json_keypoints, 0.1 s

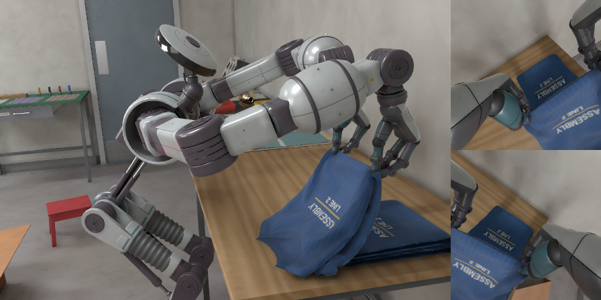R 749 -483 241, -41 -15 -90, 85 31 -43, 0, tips 22 45 154, 30 62 155, 9 62 155. L 669 -291 232, -41 -15 -90, -84 -31 44, 0, tips 22 -47 153, 30 -64 155, 7 -62 153. Base. Camera 540 -1544 608, -16 95 -28, 99 15 -5
{"right": {"points": [797.8, -465.4, 349.7, 740.7, -486.0, 245.7, 757.7, -479.8, 237.1], "thumb": [21.8, 44.9, 154.2], "index": [29.7, 62.5, 154.9], "middle": [9.1, 61.5, 154.6]}, "left": {"points": [718.5, -272.8, 340.0, 660.5, -294.0, 236.6, 677.4, -287.8, 227.8], "thumb": [21.7, -46.6, 153.0], "index": [29.8, -64.3, 154.8], "middle": [7.1, -62.1, 152.9]}, "base": [0.0, 0.0, 0.000]}

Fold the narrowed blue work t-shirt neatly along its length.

{"right": {"points": [812.4, -460.5, 336.1, 754.2, -481.7, 232.8, 771.0, -475.6, 224.0], "thumb": [25.8, 85.2, 136.1], "index": [28.2, 36.2, 142.3], "middle": [6.9, 50.1, 148.1]}, "left": {"points": [733.3, -267.5, 326.2, 674.2, -289.4, 223.6, 691.0, -283.2, 214.6], "thumb": [26.1, -82.3, 136.6], "index": [28.1, -40.3, 142.8], "middle": [6.9, -53.6, 148.2]}, "base": [0.0, -0.2, 0.000]}
